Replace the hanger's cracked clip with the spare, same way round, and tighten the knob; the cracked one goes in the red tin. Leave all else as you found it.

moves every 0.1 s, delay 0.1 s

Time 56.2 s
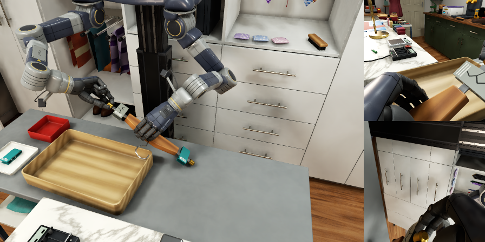C538 R434632444579557477518514597010t515535624i524560625m506559625r490543556l478542551e359593497 L463651434439577518544514588040t515481624i521427625m504426625r488427622l473430609e543645509

hold
hold
hold
R499499502501501499500t500507498i499497499m500496498
R499499502503502499500t501500500i500499500m500499500
R499499502504503499500t500499500i500502500m500501500
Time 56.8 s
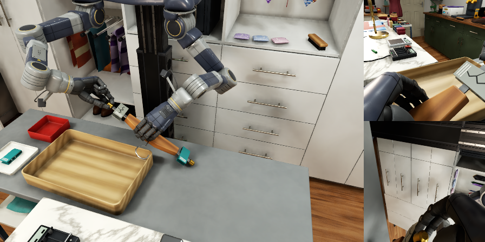C538 R433632444579557477519513597010t515534624i524560625m506559625r490543556l478542551e358593498 L463651434439577518545514588040t515481624i521427625m504426625r488427622l473430609e543645509

R500499502505504498500t500498500i500503500m500503500
R500499501512509496500t499497500i500504500m500504500 Lt501461486l499502500
R499499501520514494500t500495500i500505500m500507500r500499502l500499501
R499499502529521492500t500495500r501497503l500500503
R499499502536526490500r500498506l500499503e483521516 Ll500500499
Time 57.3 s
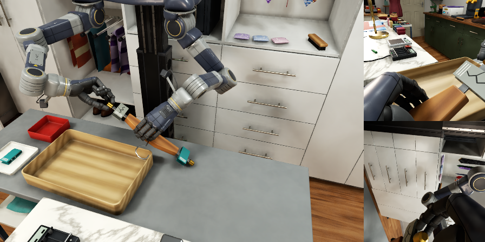C538 R434632444579557477533492594019t515530624i524565625m506564626r490543556l478542551e357598499 L463651434439577518544514588040t515481624i521427625m504426625r488427622l472430609e543645509

R498500502539528488500r500499504l501498506
R499500502539529488500
R499499502539529489500r500500502l500500503 Ll501502500
R499499502539529489500r500500502l500500502
R500499502539529488500r500500502
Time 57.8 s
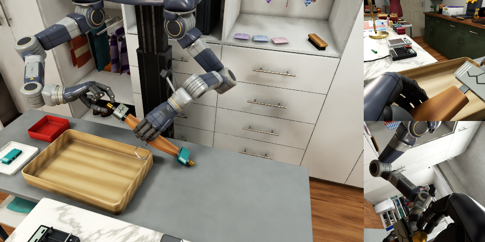C538 R433632444579558477562430536026t515527624i524567625m506568626r490540562l478540558e345610511 L462651434439577518544514588040t515481624i521427625m504426625r488426622l472430609e543645510

R500499502539529488500r500500502e479508531
R500499502539529488500r500500502
R500499501539529489500r500500502
R500500501539529489500l501500501
R499500501539529489500
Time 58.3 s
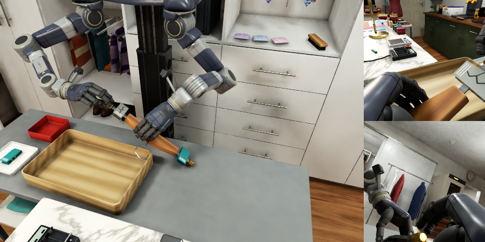C538 R433632444579557477538425446026t515526624i524567625m506568626r490540565l478539559e334613527 L462651434439577518544514588040t515481624i521427625m504426625r488426622l472430609e543645509

R499500501540529489500
R499500500538528489500
R500500501531523492500
R500500501522516495500
R499500501511509497500
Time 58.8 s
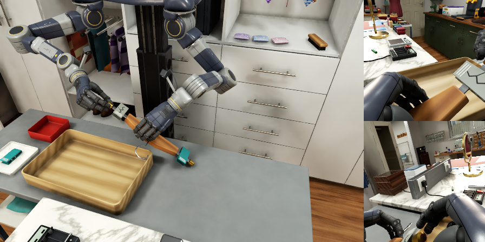C538 R433632444579556477486480403026t515526624i524567625m506568626r490540566l479539560e332603526 L462651434439577518544514588040t515481624i521427625m504426625r488426622l472430609e543645509

R499499501503503499500
hold
hold
R500500501t500504500i500497500m500495499
Rt500505500i500496500
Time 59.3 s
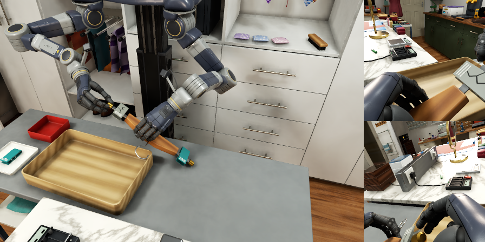C538 R433632444579557477478490403026t515527624i524567625m506568626r490540566l479539560e333601524 L462651434439577518544514588040t515481624i521427625m504426625r488426622l472430609e543645509

Rm500495500
Rt500504500i500496500m500496500
Rt500504500i500496500m500496500
Rt500499500i500496500m500495500
Ri500501500m500495500
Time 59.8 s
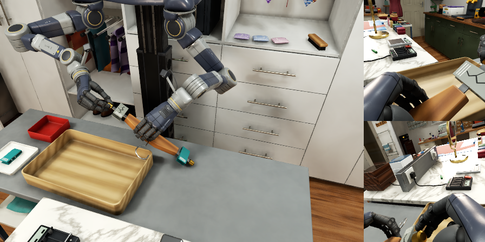C538 R433632444579557477478490403014t515532625i524561625m506560625r490540566l479539560e333601524 L462651434439577518544514589040t515481624i521427625m504426625r488427622l472430609e543645509

Ri500501500m500495500
Rt500503500i500499500m500500499
Rt501508498i499496499m500499499r500500499l500500499
R500499501499499500500r500500497l500500497
R501500501491494503500m500498499
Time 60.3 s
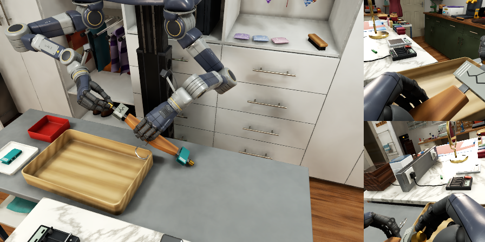C538 R433632444579557477479490403012t515532624i524560625m506557625r490540565l479539559e333601524 L462651434439577518544514588040t515481624i521427625m504426625r488427622l472430609e543645509

R500500501481488506500t500506498i500497499m500497498r500500497l501500497
R500499501471480508500t500507498i500496499r500500497l501500498
R500499501463473510500t500508498m500497499l501501498
R499500502460471512500t501509498i499495499r500500497l500500498
R499500502459470512500t501510498m500496499l500500498
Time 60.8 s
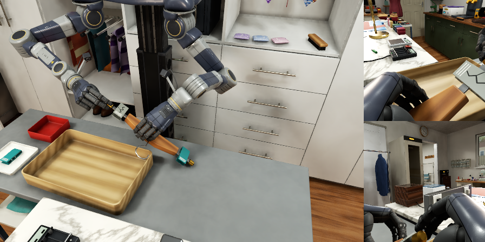C538 R433632444579557476516444419011t515532624i524560625m506557625r490540561l479540555e332609529 L462651434439577518544514588040t515481624i521427625m504426625r488427622l472430609e543645509

R500499502459470512500m500495498r500501497l500500498e513516487
R501499502459470512500t501510497i499493498m500494498l500501498
R500499502459470512500r500501498l500501498
R500499502460470512500
R500499502460470512500i498494498r500501499l500501499
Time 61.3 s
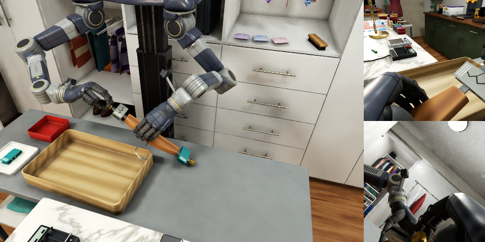C538 R433632444578557476559419501010t515533624i524560625m507557625r490541557l478541552e339615521 L462651434439577518544514588040t515481624i521427625m504426625r488427622l472430609e543645509

R501498502459470512500
R501497503459470512500
R500497503459469512500r499501499
R500498502459470512500e524468474
R500498502461471512500
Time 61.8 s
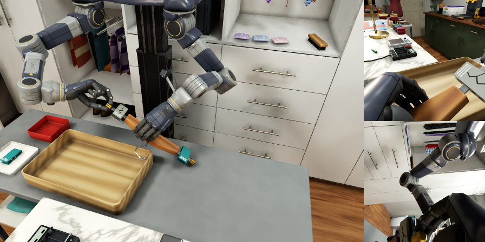C538 R433632444579557476551461577010t515533624i524560625m507556625r490542556l478542551e352605503 L462651434439577518544514588040t515481624i521427625m504426625r488427621l472430609e543645509

R500498502468477510500
R499499502477483507500
R499499502488491504500
hold
Lt502461486m501514495l500501500
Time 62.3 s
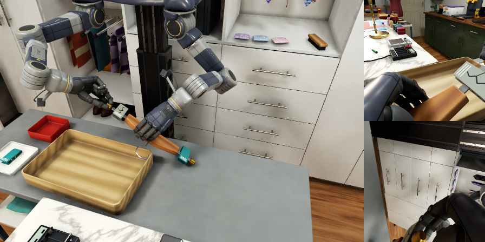C538 R433632444579557477519514597010t515533624i524560625m507556625r490543556l478542551e358594498 L462651434439577518544514589040t515481624i521427625m504426625r488427621l472430609e543645509

hold
R499499502
R495496503
R491493504
R484488506
R478485507
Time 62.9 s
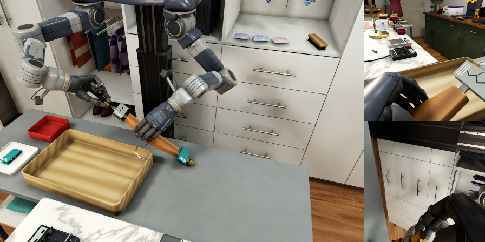C538 R431630445578557477519514597010t515533624i524560625m507556625r490543556l478542551e356593499 L463651434439577518544514588040t516481624i521427625m504426625r488427621l472430609e543645509

R480487507
R486490506501501499500
R493494504507505498500
R498498502515510495500
R500500501525518492500
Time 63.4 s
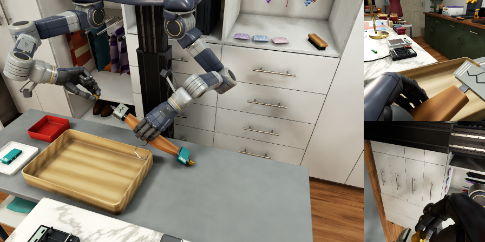C538 R423625447579557476525506597010t515533624i524560625m507556625r490543556l478542551e351591503 L462651434439577518544514588040t516481624i521427625m504426625r488427621l472430609e543645509

R500500501532523491500
R499500502534525490500
R499499502534525489500
R499499502534525489500e481519524
R500499502535525490500
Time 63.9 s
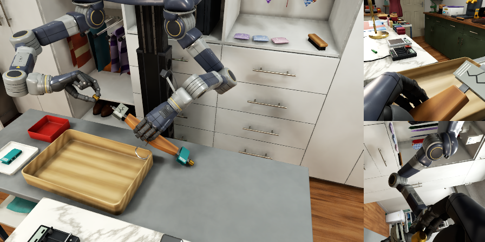C538 R423625447579557477557446562010t515533624i524560625m507556625r490543556l478542551e344603510 L462651434439577518544514588040t516481624i521427625m504426625r488427621l472430609e543645509

R500499502535525490500
R500499502533525490500
R499500502527520491500
R499500502520515494500
R501502503512512497500
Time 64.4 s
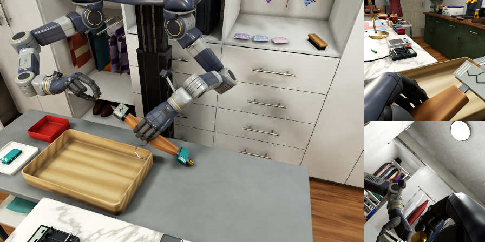C538 R423625447579557477557418494010t515533624i523560625m507556625r490543556l478542551e334610525 L462651434439577518544514588040t516481624i521427625m504426625r488427621l472430609e543645509

R502505505507511500500
R502508507507512502500
R502510509508515502500
R502510509508516502500
R502510509509516502500
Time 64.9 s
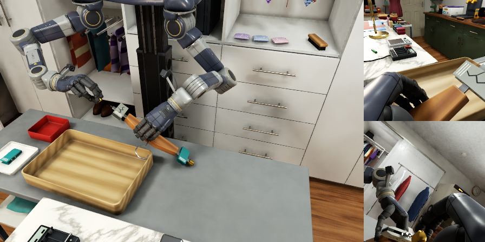C538 R423629450572562468552422466010t515533624i523560625m507556625r490543556l478542551e329610535 L462651434439577518544514588040t516481624i521427625m504426625r488427621l472430609e543645509

R502510508509516502500
R502510508509516502500
R502510508509516502500t500510497m499496498 Lm500513496l502501500
R502510508509516502500
R502510508509516502500
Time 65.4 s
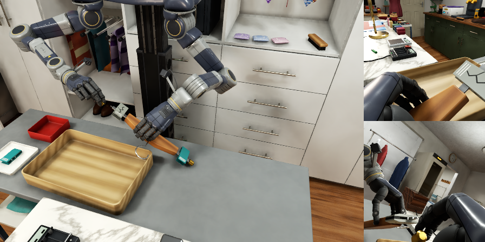C538 R424636454558571460540432438010t514533624i523560625m506556625r490543556l478542551e327608541 L462651434439577518544514588040t516481624i521427625m504426625r488427621l473430609e543645509

R502510507509516503500
R503510507510516502500
R503510507509516502500
R502511507509516502500
R502511507509516502500 Ll499501500
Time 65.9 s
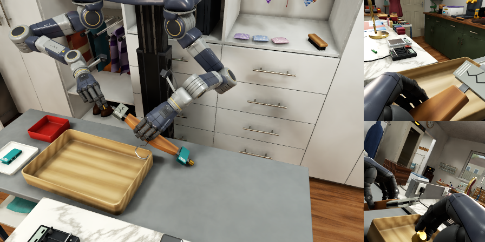C538 R425642457543580458520446418010t514533624i523560625m506556625r490543556l478542551e328608537 L462651434439577518544514588040t516481624i521427625m504426625r488427621l474430609e543645509

R502510507509516503500
R503510507510516503500e516508473
R503510507510516502500e519509472
R502510507509517502500e521511473
R501510507509517503500
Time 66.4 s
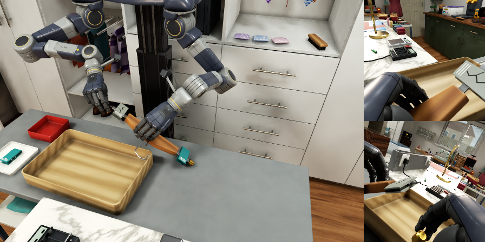C538 R426648460529588462497461408010t514533624i523560625m506556625r490543556l478542551e336614525 L462651434439577518544514588040t516481624i521427625m504426625r488427621l473430609e543645509

R502511506509516503500
R502511506509516502500
R502510507509516502500
R501510507509516503500e528509479
R501511506509516503500e528508481
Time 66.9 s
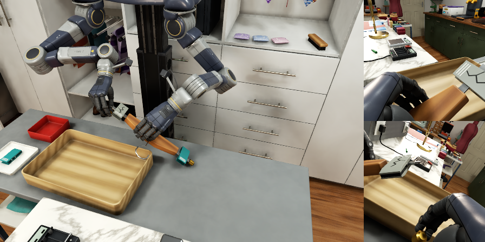C538 R427655464514595473466479408010t514533624i523560625m506556625r490543556l478542551e350622512 L462651434439577518544514588040t516481624i521427625m504426625r488427621l473430609e543645509

R502511506509516502500e527509485
R502510506510516502500
R501510506510516502500
R501511506509516502500
R502514507509516502500e519495488
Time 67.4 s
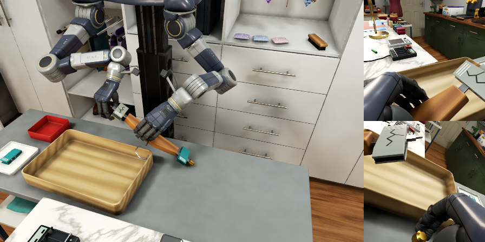C538 R427661467504599489440493420010t514533624i523560625m506556625r490543556l478542551e365627505 L463651434439577518544514588040t516481624i521427625m504426625r488427621l473430609e543645509

R501518506508515502500e513479482
R500524504506511501500e507480486
R500529503504506501500e504487492
R499525502e502491495
R499517501e500497498
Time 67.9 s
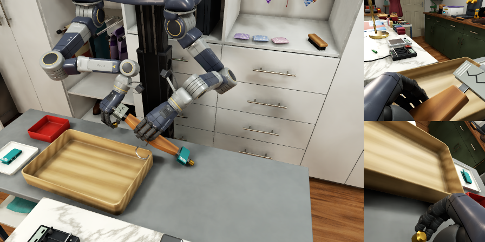C538 R428674470499600500425499434010t514533624i523560625m506556625r490543556l478542551e372621498 L463651434439577518544514588040t516481624i521427625m504426625r488427621l473430609e543645509

R500508501500500499500
hold
hold
hold
R499502502498500500500
R499505503496500501500
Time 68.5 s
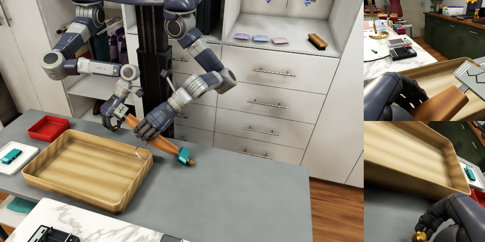C538 R428677470500600500425500434010t514533624i523560625m506556625r490543556l478542551e372620498 L462651434439577518544514588040t516481624i521427625m504426625r488427621l473430609e543645509

R500508503494500501500
R500509502493500501500
R500508502494500501500
R499506502496500500500
R499503502
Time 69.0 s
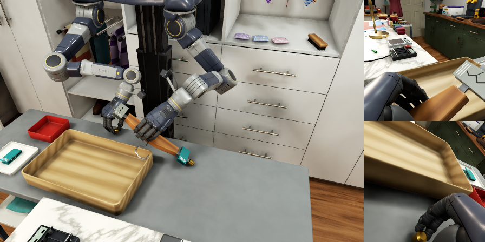C538 R428682470498599490425492434010t514533624i523560625m506556625r490543556l478542551e373623499 L463651434439577518544514588040t516481624i521427625m504426625r488427621l473430609e543645509

R499500502499500500500
hold
hold
R500500501t501505499i500497499m500498499
Rt500499500i500499500m500499500
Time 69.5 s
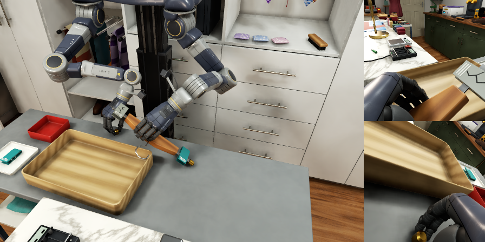C538 R428683470498599488425491434010t514533624i523560625m506556625r490543556l478542551e373624499 L462651434439577518544514588040t516481624i521427625m504426625r488427621l473430609e543645509

Rt500498500i500502500m500501500
Rt500497500i500503500m500503500
Rt500496500i500504500m500504500
Rt500491500i500507500m500512500r500499502l500499501
Rt501487501i500508500m500512500r501497503l500500503
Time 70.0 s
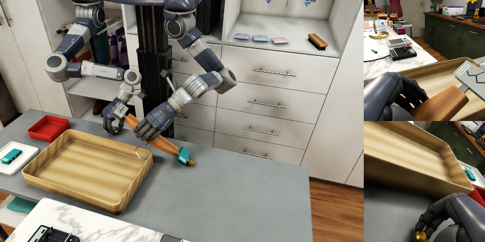C538 R428683470498599488425491434015t514531624i524563626m506559625r490543556l478542551e373624499 L462651434439577518544514588040t516481624i521427625m504426625r488427621l473430609e543645509

Rt501487501r500498506l500499504
Rt501489501r500499504
Rt501491500r500500503l501498504
R499497502r500500502
R499492502r500500502l501499503e499494498
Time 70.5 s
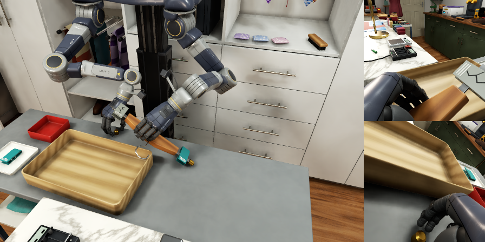C538 R428682470498599488425491434035t515520624i524571626m506571625r490540562l478540555e373623499 L462651434439577518544514588040t516481624i521427625m504426625r488427621l473430609e543645509

R497483501499501499500t500503500r500500502e496491497
R496474502499504496500t499507500r500500502l500500502e491492499
R494473503499507492500r500500502e486496504
R492478503498510489500e483501508
R492483503498511487500t500502500e483505510
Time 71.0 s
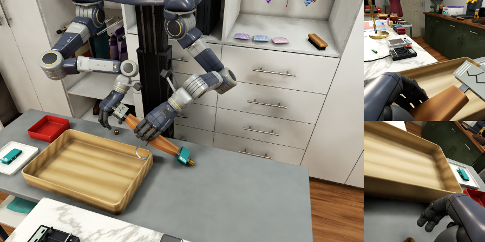C538 R427673471504599487421495439036t515520624i524571626m506571625r490540565l478539560e369620499 L463651434439577518544514588040t516481624i521427625m504426625r488427621l473430609e543645509

R492485503498512487500e484507511
R493485501498512487500e485507512
R494484500497512486500e487507512
R494483498497512486500e488506511
R495482496498511487500
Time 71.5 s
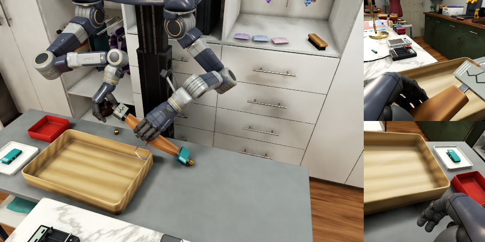C538 R424663471525594479410515458034t515522624i524571626m506571625r490540566l478539560e361624505 L462651434439577518544514588040t516481624i521427625m504426625r488427621l473430609e543645509

R496481494498511487500
R496480492498512487500
R496479491498512487500
R496479490497512487500
R497479490497512487500e496503504
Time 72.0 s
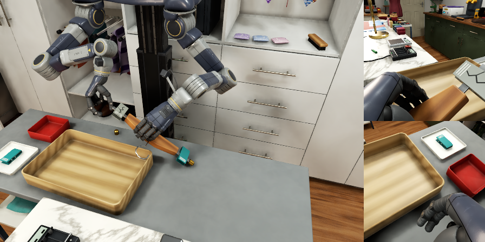C538 R422652466542585468410536478034t515522624i524571626m506571625r490540566l478539560e358627509 L462651434439577518544514588040t516481624i521427625m504426625r488427621l473430609e543645509

R497479490497511487500e498501502
R497479490498511487500e500502502
R497479490498512486500e502502501
R498479490497512486500
R497479490497512487500
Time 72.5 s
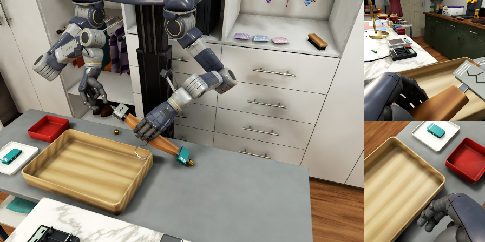C538 R421640459553571453419558495034t515522624i524571626m506571625r490540566l478539560e358628511 L462651434439577518544514588040t516481624i521427625m504426625r488427621l473430609e543645509

R498479490498511487500
R498479490498511487500
R501481489497512487500
R506485488497512487500
R514494488498509489500e522513496
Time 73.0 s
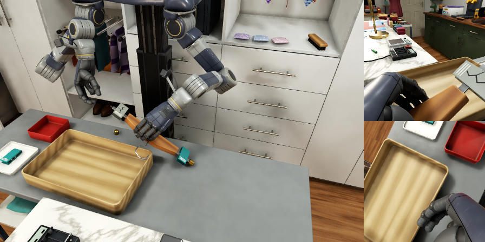C538 R420628452557554438437577509034t515522624i524571626m506571625r490540566l478539560e360630509 L462651434439577518544514588040t516481624i521427625m504426625r488427621l473430609e543645509

R522507490499505494500e531520498
R524514493499502498500e528517500
R518511496e518511500
R509506499e510506500
R503502501
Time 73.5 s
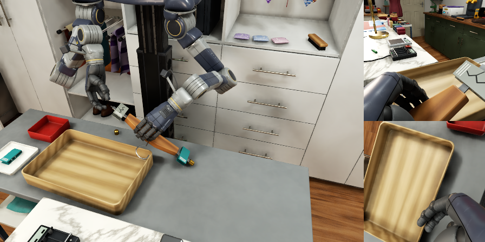C538 R431631446556547432446583513034t515522624i524571626m506571625r490540566l478539560e373637508 L463651434439577518544514588040t516481624i521427625m504426625r488427621l473430609e543645509

hold
hold
hold
R504502500
R509505498499500501500
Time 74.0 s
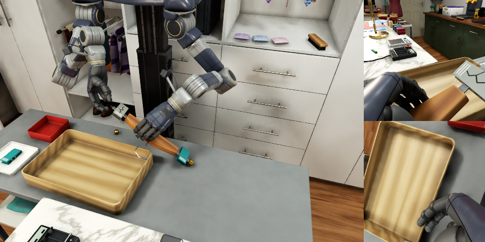C538 R432632446556547432446583512034t515522624i524571626m506571625r490540566l478539560e374637508 L462651434439577518544514588040t516481624i521427625m504426625r488427621l473430609e543645509

R515509497499499502500
R518510496e514504499
R516509496499499501500e514505500
R511506498499499501500e509503500
R505503500
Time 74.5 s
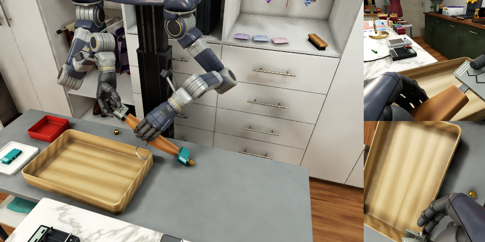C538 R440637443556547432444582511034t515522624i524571626m506571625r490540566l478539560e380639507 L463651434439577518544514588040t516481624i521427625m504426625r488427621l473430609e543645509

hold
hold
Lt501461486m501513496l499501500
Rt500503500i500495500m501496500
Rt500511500i500487500m501488500
Rt500511500i500487500m500488500
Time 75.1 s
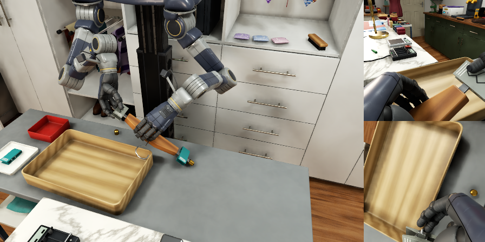C538 R441637443556547432444582510030t515524624i524568626m506569625r490540566l478539560e381639507 L462651434439577518544514588040t516481624i521427625m505426625r488427621l472430609e543645509

Rt500511500i500493500m500494500
Rt500503500i500496500m500496500
Rt501511496i498492497m500493497r500500499l501500499
Rt503524490i497485494m499487494r500500497l501500497
Rt504530486i497483492m499485491
R499499502t504528488i497485494m499487493r500500497l501500497
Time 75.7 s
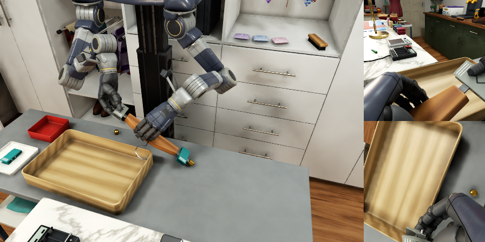C538 R441637443556547432444582510011t515532624i524558626m507558625r490540565l479539559e381639507 L462651434439577518544514588040t515481624i521427625m505426625r488427621l472430609e543645509

R495496503t504529487i496484493m498486493r500500497l501500497
R491493504t503529488i496484494
R487490504t503527489r500500497l500500498 Lt500461486l501500500
R484488505t504526489i498485494m500487494r500501497l500500498
R483487506t504525490i498486494m500488494l500500498
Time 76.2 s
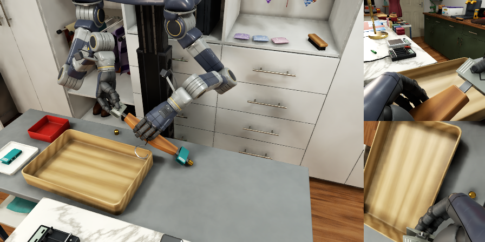C538 R439635443556547432444582510010t514533624i523557626m505558625r490540560l479539555e380639508 L462650434439577518545515588040t516481624i522427625m505426625r488427621l472430609e543645509

R482487506t504523492i498487495m500489495r500501498l500501498 Ll501502500
R482487506t503521493i498489496m499490496
R482487505t503520493r500501499
R484488505t503519494i498490497m499491496l500501499
R486490505t503517495i498491497m499492496r499501499
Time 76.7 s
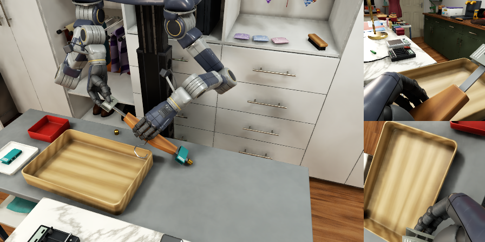C538 R431630446556547432444582510011t514532624i524557626m507558626r490541557l479540552e376638508 L462650434439577518545515588040t516481624i522427625m505426625r488427621l473431609e543645509

R491493503t503516495r499501499l500501499
Rt502515495i498492497m499493497
Rr500502499
R500500502t502516495
R499499502t503519494i498491496m500492496
R494496503t503520493i498490496
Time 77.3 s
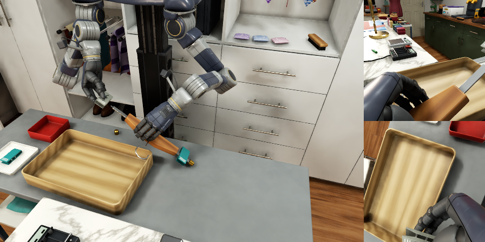C538 R428627446556547432444582510011t515531624i524557626m506558625r490543556l478541551e375637508 L463651434439577518544514588040t515481624i521427625m505426625r488427621l473431609e543645509

R487493505500500501500e491496500
R476495509501500504500t503521493i498489496m499491496e481492502
R465499512503501508500t503522492e465484504
R459509514504502513500m499490495e453476509
R457517514506503516500e454474513
